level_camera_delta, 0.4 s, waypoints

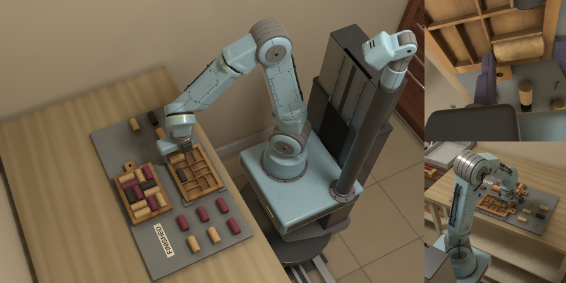R -88 1357 881, 0 100 0, -90 0 -44, 57. Camera 1408, 0 83 56, 100 0 0

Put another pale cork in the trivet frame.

R483469515500522500500
